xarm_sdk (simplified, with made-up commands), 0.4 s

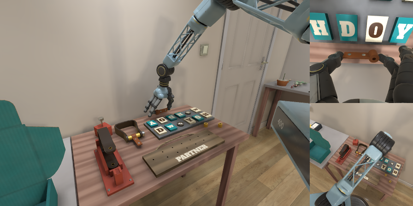R 654 -518 70, 12 -8 -99, 61 79 1, 93, tips 0 -61 176, 30 106 171, 0 56 178, -30 106 171. Camera 335 353 497, 36 -85 -38, -92 -38 -2
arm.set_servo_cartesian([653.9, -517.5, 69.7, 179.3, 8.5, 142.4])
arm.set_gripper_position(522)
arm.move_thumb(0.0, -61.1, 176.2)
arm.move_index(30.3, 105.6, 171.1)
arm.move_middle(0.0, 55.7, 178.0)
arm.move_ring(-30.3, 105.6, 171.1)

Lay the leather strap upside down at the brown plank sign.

arm.set_servo_cartesian([619.2, -420.3, 77.9, 179.6, 8.1, 122.1])
arm.set_gripper_position(438)
arm.move_thumb(0.0, -53.0, 176.2)
arm.move_index(30.3, 99.5, 174.8)
arm.move_middle(0.0, 41.8, 177.1)
arm.move_ring(-30.3, 99.5, 174.8)
